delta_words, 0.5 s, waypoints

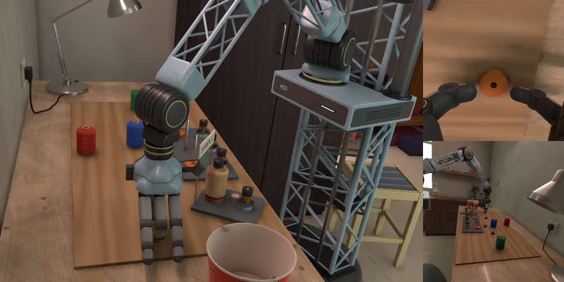R -65 587 820, 0 100 -2, 26 -2 -97, 49, tips 0 -37 158, 30 122 159, 0 35 160, -30 124 157. Camera 623, 4 41 91, 99 -11 0

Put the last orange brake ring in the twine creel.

R right 1 down 22 near 1 open 1t500500501i500503497m500500500r500500500
